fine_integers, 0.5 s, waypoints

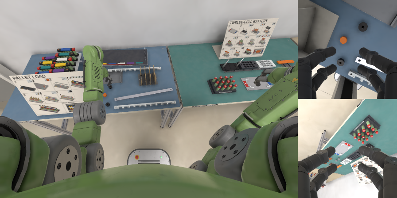R 395 -521 383, 35 -35 -86, 71 71 0, 40, tips 18 -28 147, 18 28 147, -18 28 147, -18 -28 147. L 564 307 148, -1 14 -99, 50 -86 -13, 40, tips 18 28 146, 18 -28 147, -18 -28 147, -18 28 147. Base. Head 0 62. Camera 97 -1 813, 47 0 -88, 0 -100 0
39521,-52095,38294,10108,24419,-2725,4009,1842,-2830,14683,1842,2779,14682,-1842,2779,14681,-1842,-2797,14678,56382,30727,14845,-29037,-7739,-340,3973,1843,2782,14635,1843,-2791,14681,-1842,-2808,14669,-1842,2789,14682,0,0,0,4,10818

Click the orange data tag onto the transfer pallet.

39556,-52072,38297,10105,24420,-2739,4044,1842,-2826,14687,1842,2814,14689,-1842,2815,14688,-1842,-2812,14690,56444,30798,12389,-29050,-7781,-477,4028,1843,2801,14639,1842,-2738,14684,-1842,-2751,14625,-1842,2735,14684,0,-1,0,27,10808
